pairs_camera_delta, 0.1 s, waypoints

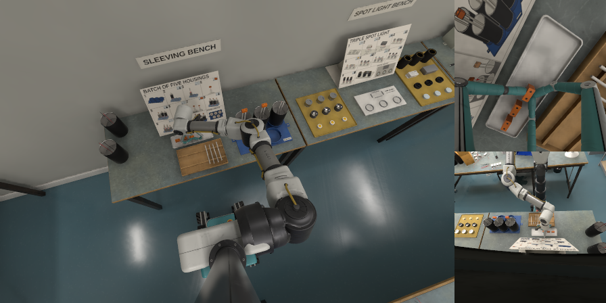R -211 -73 1282, 0 36 93, 30 89 -35, 9, tips 0 -13 164, 6 7 164, -6 7 165. Base. Camera 1158, 0 -36 -93

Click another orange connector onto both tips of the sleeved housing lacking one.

position x=+10 y=-9 z=-21 rotation rx=-0.2 ry=+0.3 rz=+0.4 grip=-9 thumb thumb_x=+0 thumb_y=+18 thumb_z=-11 index index_x=-13 index_y=-14 index_z=-11 middle middle_x=+13 middle_y=-14 middle_z=-12 | base forward=+0 left=+0 turn_left=+0.0
